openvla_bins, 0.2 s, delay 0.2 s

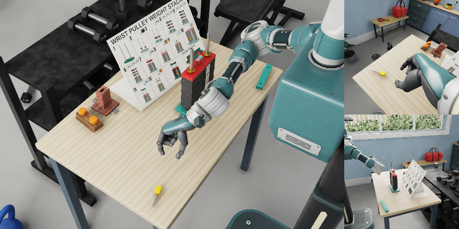R -5 123 1221, -12 90 41, -96 -21 19, 20, tips 15 22 124, 16 71 125, 6 43 74, -10 40 66, -21 39 60. Base. Camera 1108, 0 -67 -75

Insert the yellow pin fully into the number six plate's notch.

125 149 128 125 126 127 54 128 128 128 128 128 128 128 128 128 128 128 128 128 128 128 128 128 128
